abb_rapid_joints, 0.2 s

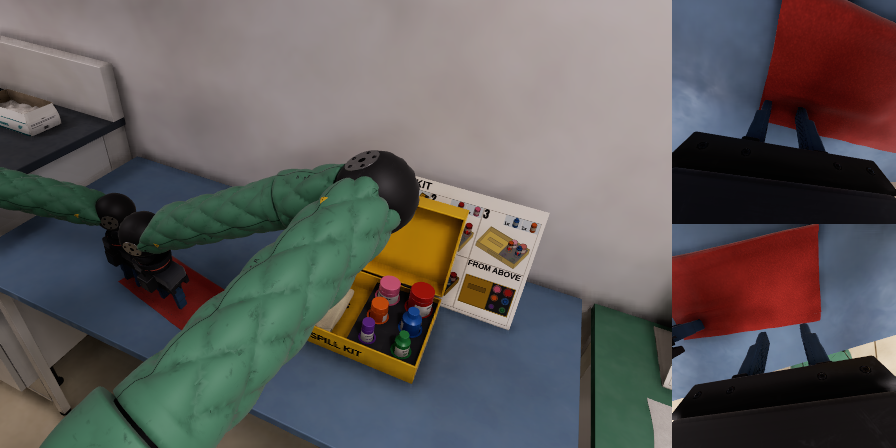R joints 105 17 -118 118 -97 65 -70, 608 76 850, 15 -2 -99, -15 -99 0, 44. L joints 85 55 -105 116 -101 74 -127, 669 263 775, 0 0 -100, -15 -99 0, 34. Torso joints 618. Base. Camera 84 -507 1634, 74 29 -61, 41 -91 6
T_ROB_R: MoveAbsJ [105.1,16.8,-117.9,118.0,-97.5,65.4,-70.1], vmax, fine, tool0;
T_ROB_R: g_MoveTo 44.0;
T_ROB_L: MoveAbsJ [85.5,55.4,-105.0,115.8,-101.2,74.2,-126.6], vmax, fine, tool0;
T_ROB_L: g_MoveTo 34.0;
Set_torso [618.3];
Set_base [0.0,0.0,0.0];

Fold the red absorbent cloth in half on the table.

T_ROB_R: MoveAbsJ [105.2,16.8,-117.9,118.1,-97.5,65.4,-70.1], vmax, fine, tool0;
T_ROB_L: MoveAbsJ [86.6,55.8,-104.2,116.3,-99.9,75.6,-126.8], vmax, fine, tool0;
T_ROB_L: g_MoveTo 34.2;
Set_base [-0.1,0.0,0.0];
